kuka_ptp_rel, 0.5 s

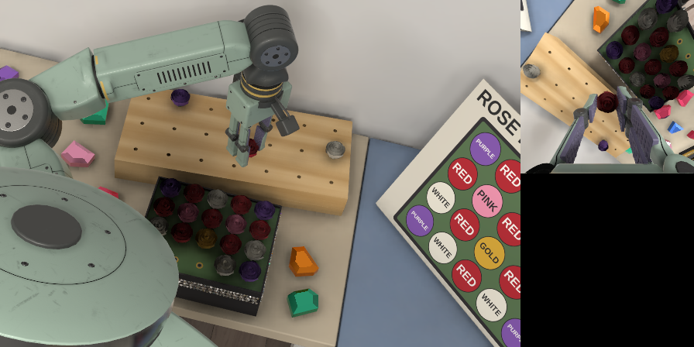R joints -64 108 70 104 68 104 65, 672 67 168, 1 1 -100, -94 35 -1, 31. Torso joints 535. Base. Camera -137 -300 1261, 56 23 -79, 54 -83 13

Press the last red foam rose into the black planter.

PTP_REL {A1 -10.75, A2 -0.14, A3 -9.47, A4 19.90, A5 -9.35, A6 -1.57, A7 -10.12}
GRIP(23.2)
